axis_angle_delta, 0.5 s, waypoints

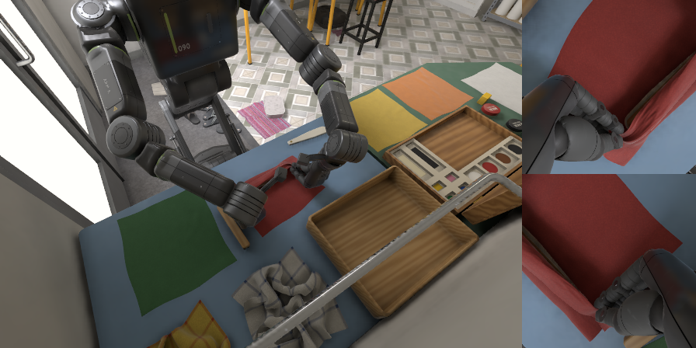R 489 -90 39, -85 0 -53, 51 26 -82, 0, tips 15 41 125, 22 50 126, 5 50 126, -12 47 122, -27 48 109. L 482 98 40, -85 0 -53, -51 25 82, 0, tips 15 -40 126, 23 -52 126, 4 -50 126, -12 -47 122, -27 -49 110. Base. Camera 824 -219 663, -50 28 -82, 52 85 -2

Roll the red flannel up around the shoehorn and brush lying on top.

right position: 1.6 -0.2 -0.1; rotation: -0.04 -1.00 -0.01 2.7; gripper: 2.0; thumb: 0.0 -1.2 -0.1; index: -0.1 1.5 0.0; middle: -0.1 1.5 -0.1; ring: -0.1 1.7 0.0; little: -0.1 1.7 0.1
left position: 1.6 0.2 -0.2; rotation: -0.05 -1.00 0.01 2.8; gripper: 2.0; thumb: 0.0 1.2 -0.2; index: -0.2 -1.3 -0.1; middle: 0.0 -1.5 -0.1; ring: 0.0 -1.4 0.0; little: 0.0 -1.5 0.0
base: 0.1 -0.1 0.0
